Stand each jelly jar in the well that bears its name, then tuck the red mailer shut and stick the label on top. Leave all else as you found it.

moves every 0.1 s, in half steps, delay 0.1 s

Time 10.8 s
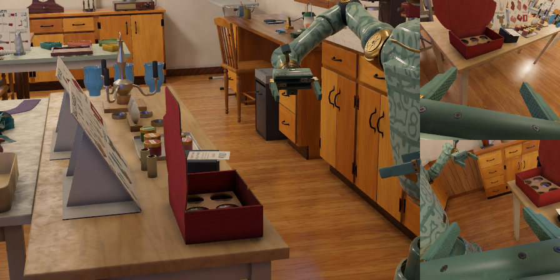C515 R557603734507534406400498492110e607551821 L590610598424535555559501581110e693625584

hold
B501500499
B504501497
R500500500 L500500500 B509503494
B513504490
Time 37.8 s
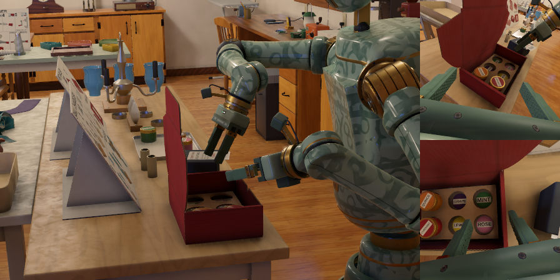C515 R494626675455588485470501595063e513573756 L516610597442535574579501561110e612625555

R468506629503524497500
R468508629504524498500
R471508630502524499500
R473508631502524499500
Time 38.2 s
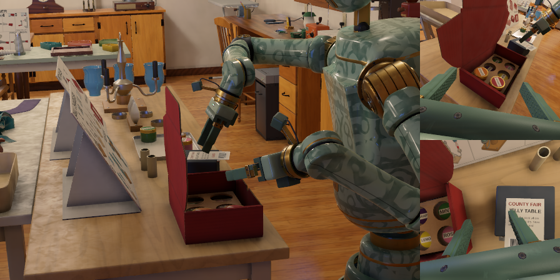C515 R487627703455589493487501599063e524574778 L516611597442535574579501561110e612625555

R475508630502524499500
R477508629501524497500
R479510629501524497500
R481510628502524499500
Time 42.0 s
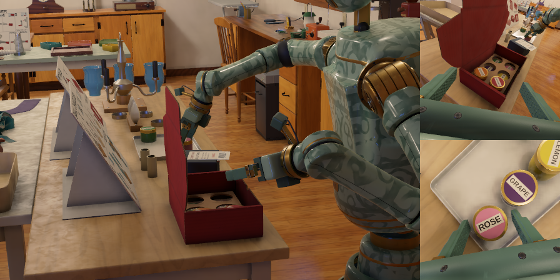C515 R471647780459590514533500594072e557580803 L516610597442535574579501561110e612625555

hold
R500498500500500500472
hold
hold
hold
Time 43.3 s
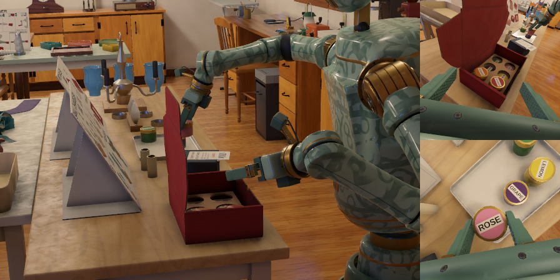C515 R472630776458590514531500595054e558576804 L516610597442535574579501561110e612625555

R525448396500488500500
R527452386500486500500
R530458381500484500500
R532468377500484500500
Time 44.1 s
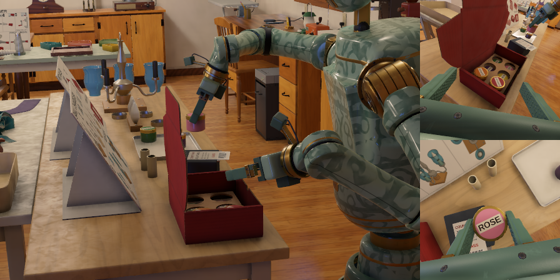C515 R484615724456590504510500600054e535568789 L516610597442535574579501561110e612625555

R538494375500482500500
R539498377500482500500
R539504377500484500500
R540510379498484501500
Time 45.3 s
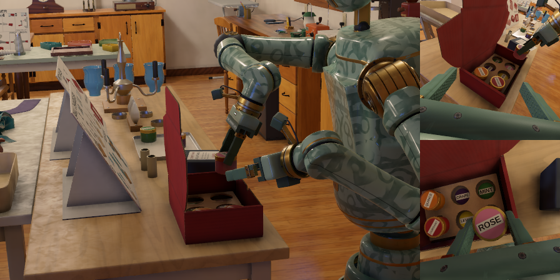C515 R503626662457590492481500598054e510567736 L516610597442535574579501561110e612625555

R501500497
hold
hold
R498506501
R494518501
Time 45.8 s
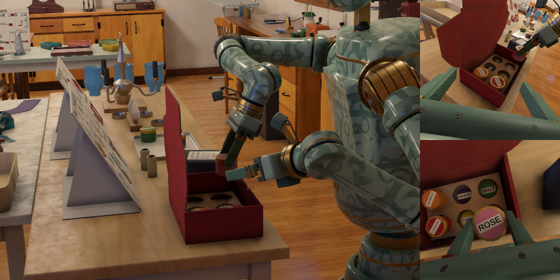C515 R503626662457590492481500598054e510568736 L516610597442535574579501561110e612625555

R487536499
R484548498
R488552498
R496548500e501548502
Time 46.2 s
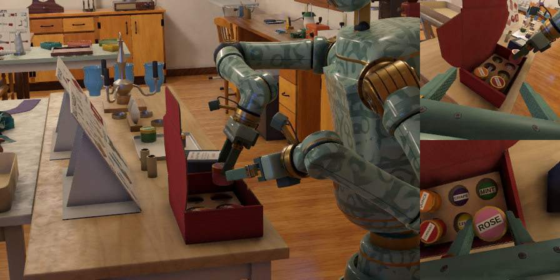C515 R500635662457590492481500598054e509576736 L516611597442535574579501561110e612625555

R498544501e503542501
R500540500
R502530499
R503520501
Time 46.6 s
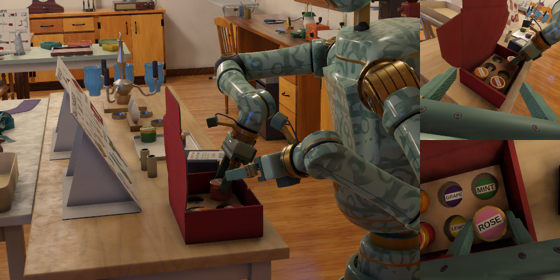C515 R499644662457590492481500598054e510583736 L516610597442535574579501561110e612625555

R503510501
hold
hold
R500500500500500500510
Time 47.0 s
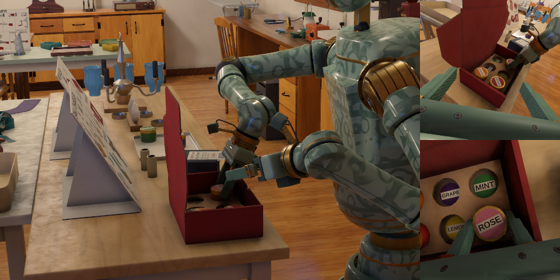C515 R499646662457590492481500598054e510584736 L516610597442535574579501561110e612625555

R500500500499500498509
hold
R500500500500500500500
R500492500
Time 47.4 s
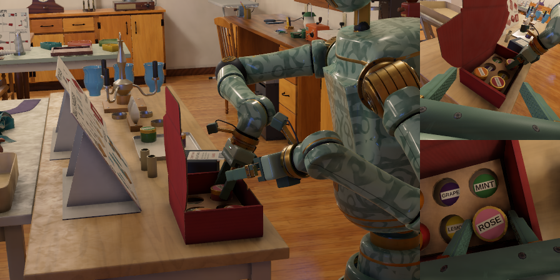C515 R499646662457590492481500598063e510584736 L516611597442535574579501561110e612625555

R500478500
R501458502
R501438502
R497434514500502500500
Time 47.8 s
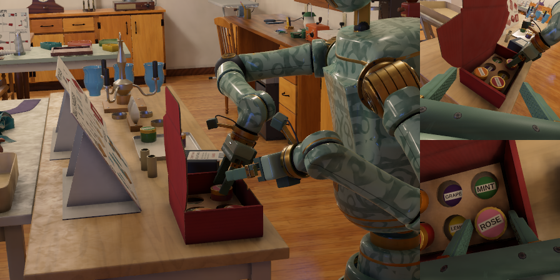C515 R499640662457590492481500598063e510578737 L516610597442535574579501561110e612625555

R491446534500504500500
R482460564500508500500
R473470594501514502500
R467478616501516502500
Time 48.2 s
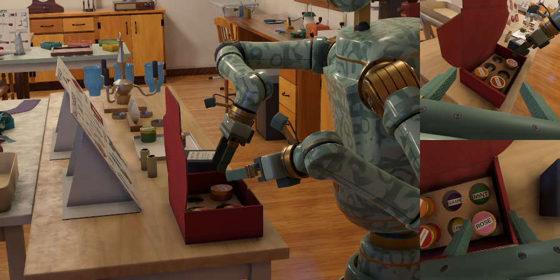C515 R498630669457590493484500599063e510572744 L516611597442535574579501561110e612625555

R465484626503518501500
R464490630502518499500e548506617
R463498633502518499500
R466504634501518502500
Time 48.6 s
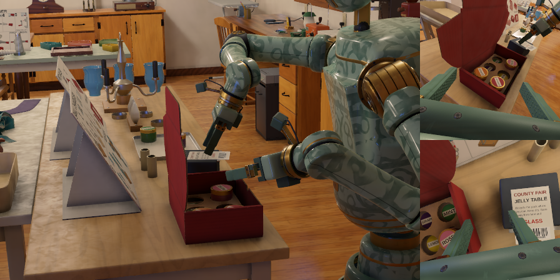C515 R491626695455589498496500600063e518570767 L516610597442535574579501561110e612625555

R468506633501520502500
R470506633501520502500
R472506632501518502500
R472506632503518501500
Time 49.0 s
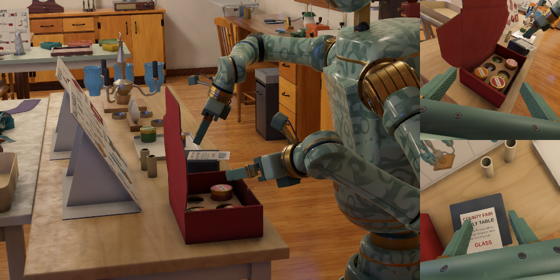C515 R483628727455589505512500599063e539574792 L516610597442535574579501561110e612625555

R474508633503518501500
R476510632501518502500
R476512632501518502500
R476512632501518502500
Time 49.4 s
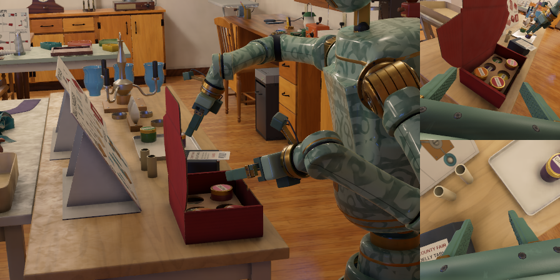C515 R478630755455589511524500597063e554576802 L516610597442535574579501561110e612625555

R476514632501518502500
R477512625501516502500
R482510610501514502500
R487506586501512502500
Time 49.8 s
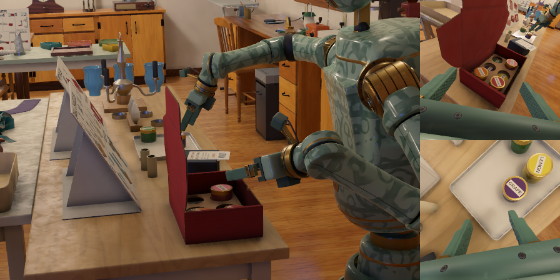C515 R474633782456588517536500593063e563576805 L516610597442535574579501561110e612625555

R491504556501508502500
R494502531501506502500
hold
hold
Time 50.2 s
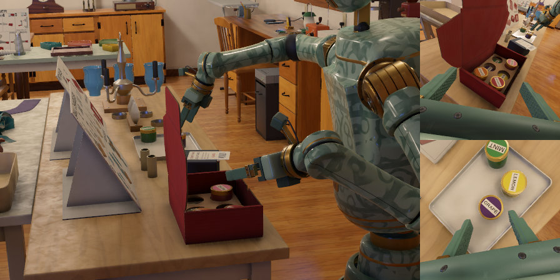C515 R472634793457588519541500591063e564576806 L516610597442535574579501561110e612625555

hold
hold
hold
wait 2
R497508499500500500509
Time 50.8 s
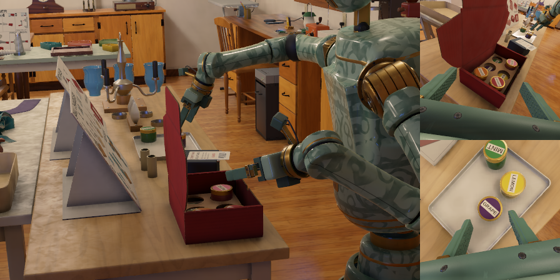C515 R472634793456588520541500591063e564576806 L516610597442535574579501561110e612625555

R492518501
R485532506e484502494
R480542509e479506492
R480544509e476508491
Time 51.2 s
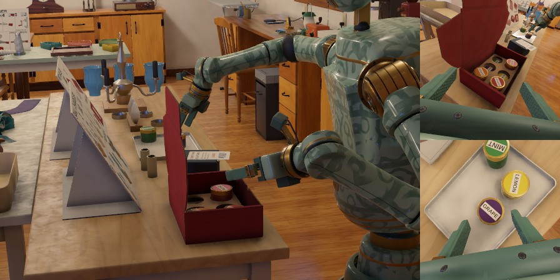C515 R470639794457588520541500591072e562577805 L516610597442535574579502561110e612625555

R482542508
R485528506
R491520504
hold
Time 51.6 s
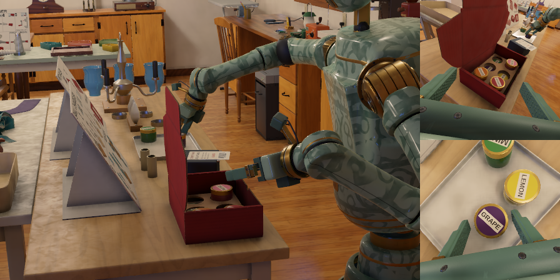C515 R466647796457588520541500591072e557579803 L516610597442535574579501561110e612625555

hold
hold
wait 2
R500500500500500500472
hold
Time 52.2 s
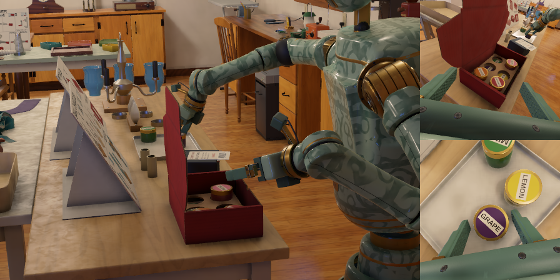C515 R466647796456588520541500591064e557579803 L516610597442535574579501561110e612625555

hold
hold
R502492499
R502480499
R500456500
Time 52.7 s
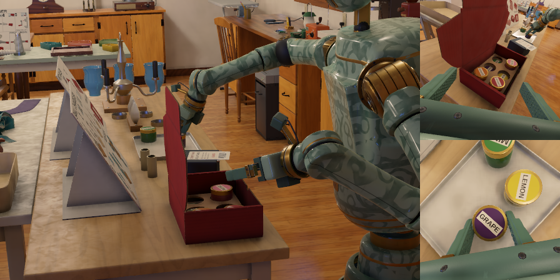C515 R466647796457588520541500591054e557579803 L516610597442535574579501561110e612625555

R500432500
R503422488500498500500
R507428466500494500500
R510438437500488500500
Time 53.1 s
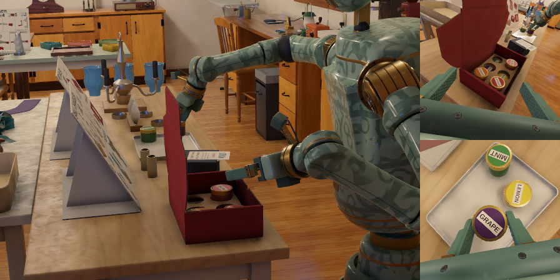C515 R466633794456588519540500591054e559576804 L516610597442535574579501561110e612625555

R515444409500482500500
R519446387500480500500
R522448378500478500500
R524456372499478498500e462480482
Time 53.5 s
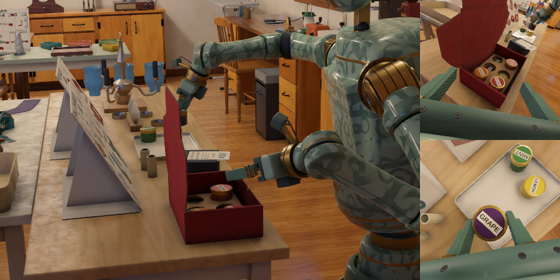C515 R469621774454588514529500596054e556574803 L516610597442535574579501561110e612625555

R523462371499478498500
R524468368500476500500
R525476365500476500500
R526482367500476500500
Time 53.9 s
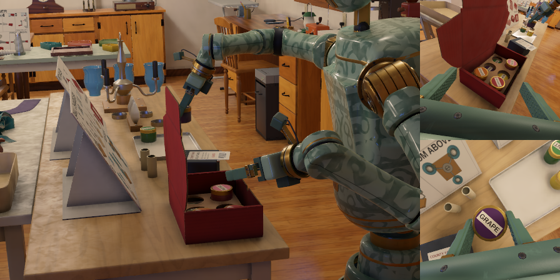C515 R473614747452588506512500599054e545570797 L516610597442535574579501561110e612625555

R526488367499476498500
R526490367499476498500e434478441
R526492367498476501500
R526494367498476501500
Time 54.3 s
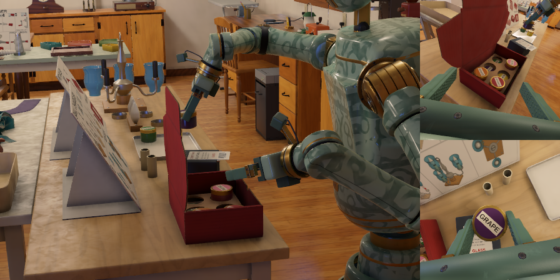C515 R477612722453588499497499600054e534567788 L516610597442535574579501561110e612625555

R526496367498476501500
R526498367500476500500
R527504369500476500500
R525512370498476501500
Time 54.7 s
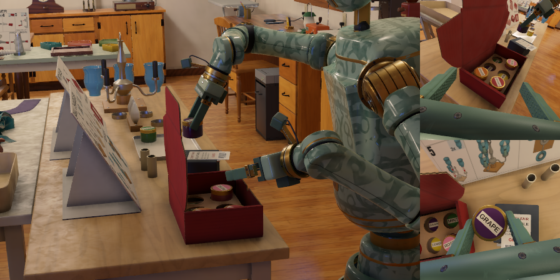C515 R483612690454588490478499597054e517564764 L516611597442535574579501561110e612625555

R525520370498476501500
R526528372498476501500
R526538373498476501500
R525540385498478501500
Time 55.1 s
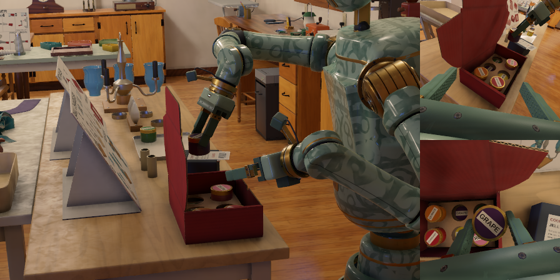C515 R488617662456588482461499592054e510568742 L516611597442535574579501561110e612625555

R520540400498482501500
R515532424498486501500
R511522450498490501500
R504512474498494501500
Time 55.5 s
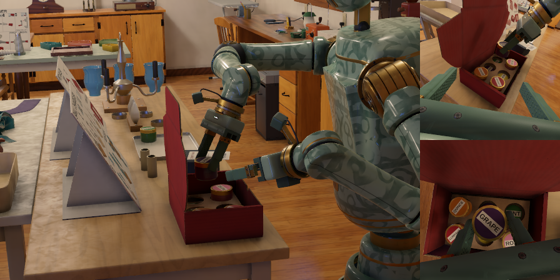C515 R491625643459588477450499587054e509574727 L516611597442535574579501561110e612625555

R501504491
hold
hold
hold
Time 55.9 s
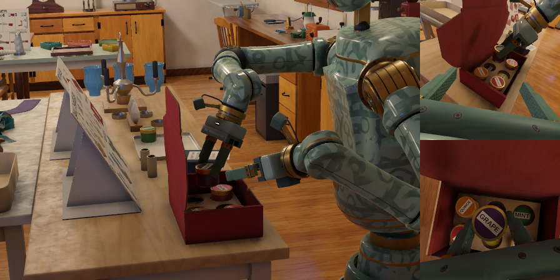C515 R491626641459588476449500586054e509575726 L516610597442535574579501561110e612625555

hold
hold
R501498502
hold
R501498502
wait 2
R496508500
R490518498
R481534495
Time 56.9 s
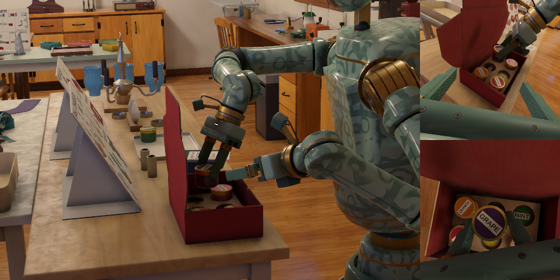C515 R491627641459588476449500586054e509575726 L516610597442535574579501561110e612625555

R473546494
R479550496
R488550498
R496546500
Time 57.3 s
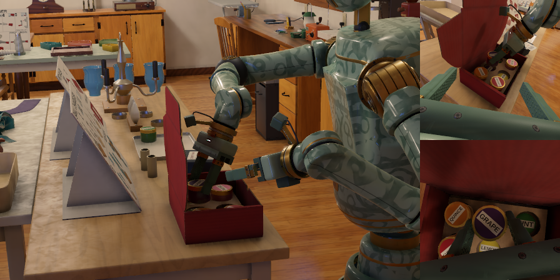C515 R486639640459588476449500586054e510584725 L516611597442535574579501561110e612625555

R497540499
R500530500
R503522501
R501512502
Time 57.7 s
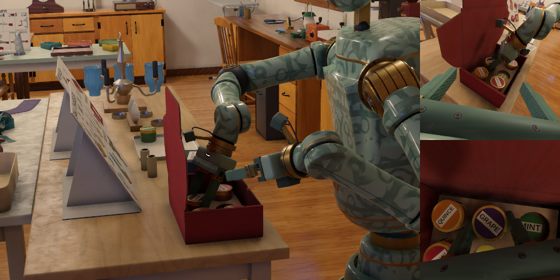C515 R485646640459588476449500586054e511589725 L516610597442535574579501561110e612625555

hold
hold
hold
R502498499500500500510
R502498499500500500508
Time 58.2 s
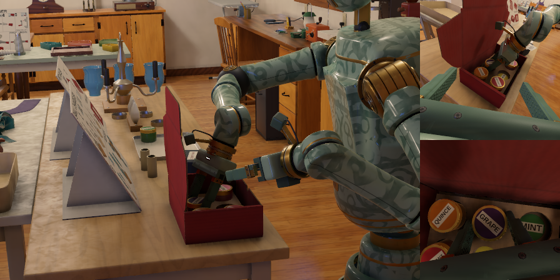C515 R485647640459588476449500586056e511589725 L516610597442535574579501561110e612625555

hold
hold
R501492502
R501480502
